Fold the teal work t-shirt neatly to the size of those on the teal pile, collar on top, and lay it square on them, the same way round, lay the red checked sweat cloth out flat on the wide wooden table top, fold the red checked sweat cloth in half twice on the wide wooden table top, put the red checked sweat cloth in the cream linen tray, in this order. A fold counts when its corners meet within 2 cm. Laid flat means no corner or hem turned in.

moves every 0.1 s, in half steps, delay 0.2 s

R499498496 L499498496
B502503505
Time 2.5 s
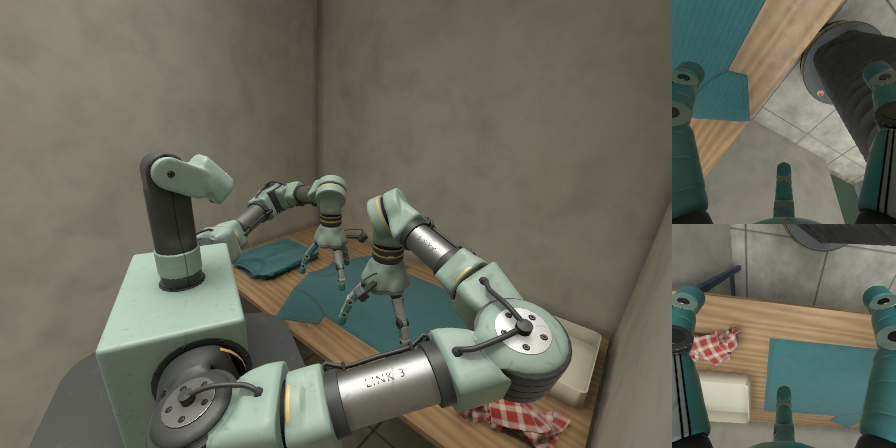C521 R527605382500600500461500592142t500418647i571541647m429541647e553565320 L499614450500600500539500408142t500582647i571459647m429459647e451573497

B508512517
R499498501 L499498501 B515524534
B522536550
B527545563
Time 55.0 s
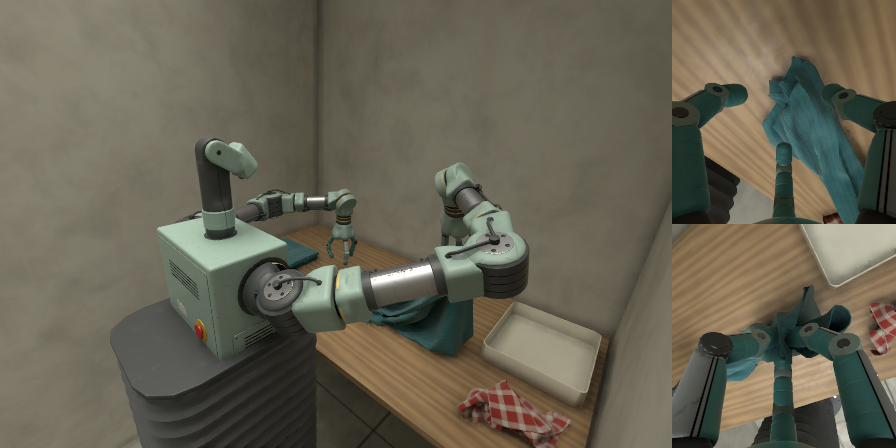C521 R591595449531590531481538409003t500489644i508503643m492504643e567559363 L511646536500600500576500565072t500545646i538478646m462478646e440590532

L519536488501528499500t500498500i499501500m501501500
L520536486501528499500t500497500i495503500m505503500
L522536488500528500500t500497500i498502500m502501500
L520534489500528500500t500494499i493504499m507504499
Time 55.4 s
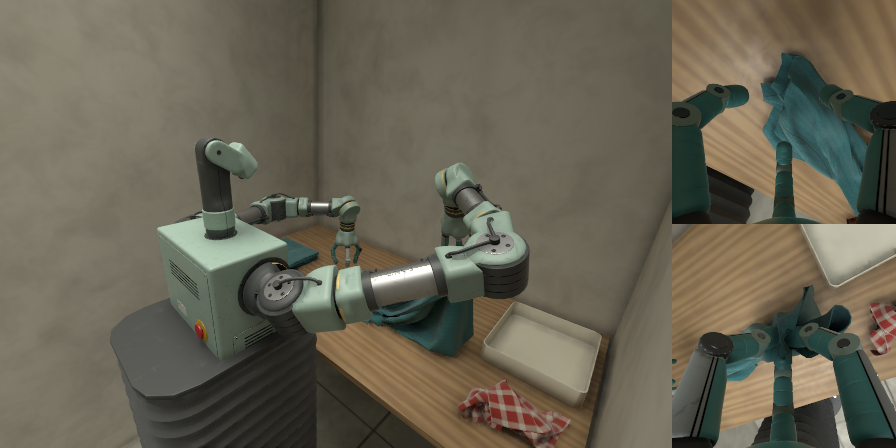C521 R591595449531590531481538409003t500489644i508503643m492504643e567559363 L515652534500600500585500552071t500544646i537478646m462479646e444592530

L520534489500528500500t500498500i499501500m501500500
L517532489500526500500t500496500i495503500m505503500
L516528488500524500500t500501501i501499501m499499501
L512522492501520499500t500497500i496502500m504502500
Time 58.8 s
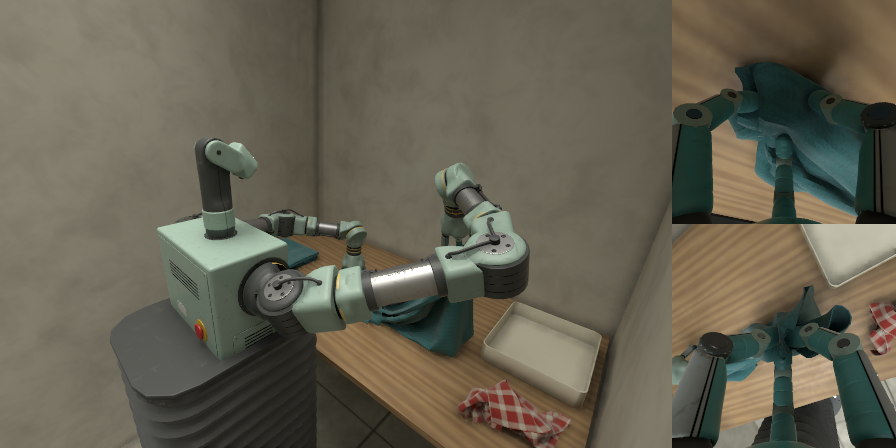C521 R591595449531590531481538409003t500489644i508503643m492504643e567559363 L522675530500600499597500526045t500532645i526485645m474485645e452606524

Lt500488496i487507494m513508494
Lt500497501i497502501m503501501
Lt500502503i502498504m498497504
Lt500502503i503498504m497497504
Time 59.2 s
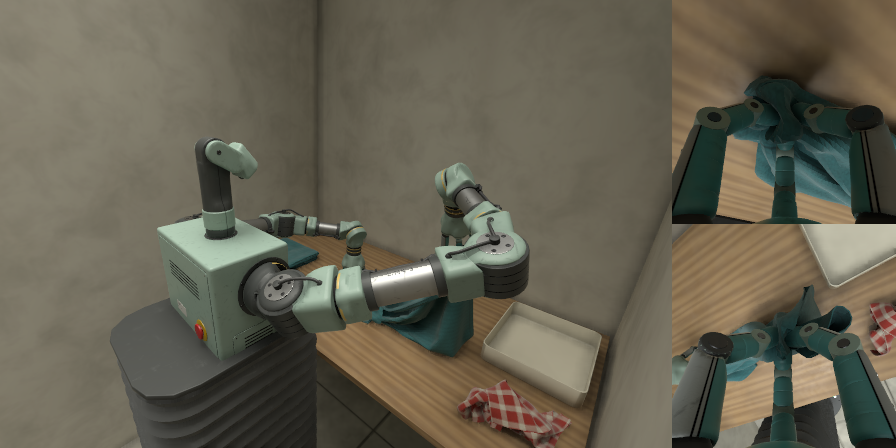C521 R591595449530590531481538409003t500489644i508503643m492504643e567559363 L522675531500600500597500526008t500515640i510495639m491496638e452606524

Li503498503m497498504
Lt500501502
Lt500502502i503498502m496498503
Lt500503502i504497503m494496503
Lm493496503
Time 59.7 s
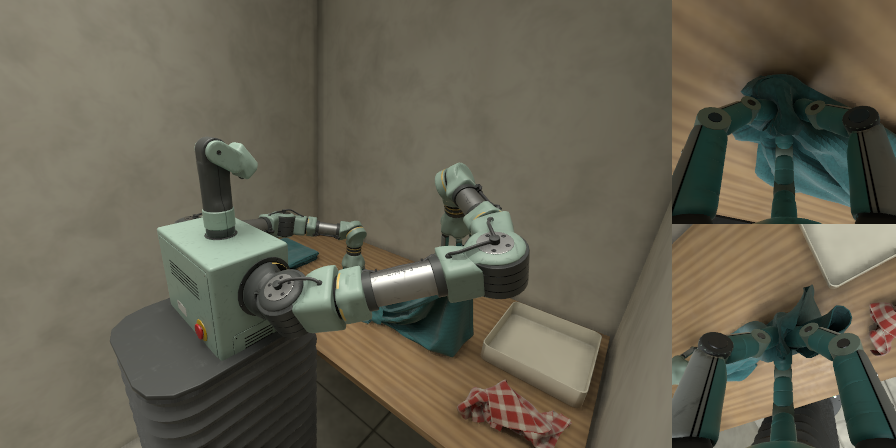C521 R591595449531590531481538409003t500489644i508503643m492504643e567559363 L522675531500600500597500526016t500518645i514493644m488493644e452606524

Lt500499500i499500500m500500501
Lt500491497i489506495m511506495
Lt500484493i481511489m520511489
Lt500485493i482510489m519510489
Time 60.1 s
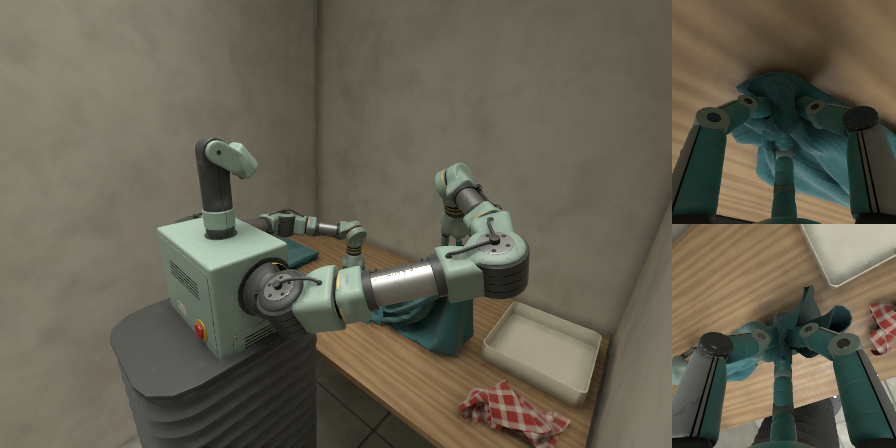C521 R591595449531590531481538409003t500489644i508503643m492504643e567559363 L522675531500600500597500526021t500519646i516491646m485491646e452606524

Lt500485492i482511488m519510488
Li483510489
Lt500481489i477514483m523512482
Lt500480488i475514481m525513480
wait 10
R496496498 L494490503
L490484504501500499500
R494494497 L486472505503500497500
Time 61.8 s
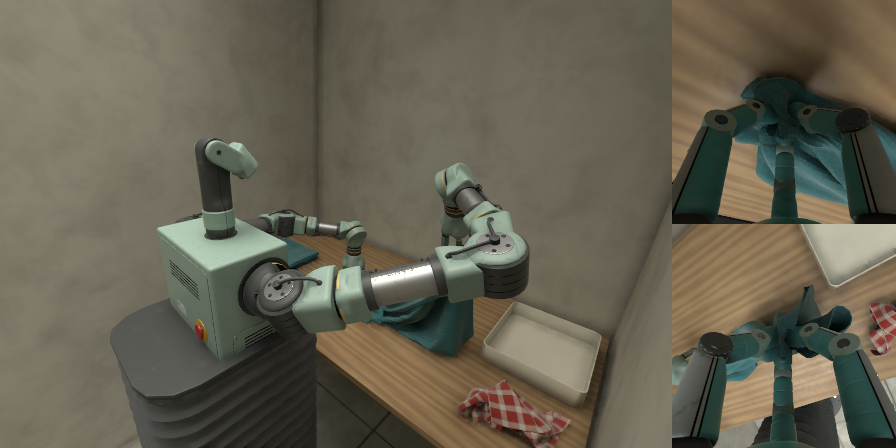C521 R591595449531590531481538409003t500489644i508503643m492504643e567559363 L522675530500600500597500526004t500512644i509495642m492497643e452606524

R493492496 L481466507t500480488
R492490497499500501500 L479454509504500496500
R492490497 L476448512504500496500e475482518
R493490496 L471438513506500494500
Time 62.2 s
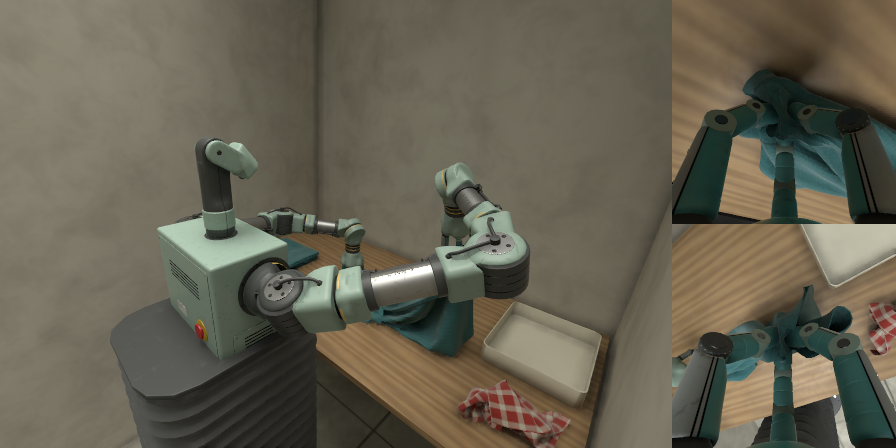C521 R591595449531590531481538409003t500489644i508503643m492504643e567559363 L520672531501600501597499526004t500512644i509494642m492497643e449604526

R492488494499500501500 L469432513506500494500
R490488493 L464422515506500494500
R489486491499500501500 L461418515506500494500
R490488493499500501500 L460414516506500494500
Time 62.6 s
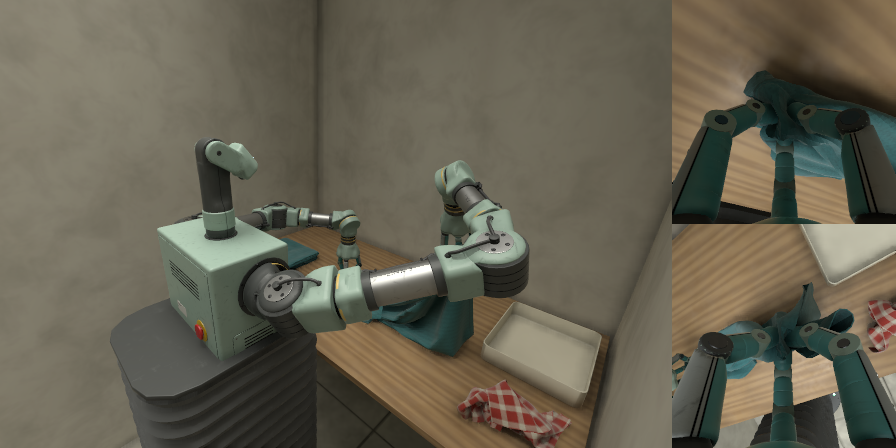C521 R590594448530591530480537409003t500489644i508503643m492504643e567559362 L517663534504600504596495526004t500512644i509494642m492496643e443599530

R490486493497500503500 L460414513506500494500
R490486493 L460414513506500494500
R490486493 L460412513507500493500
R490488493499500501500 L460412513507500493500t500480487
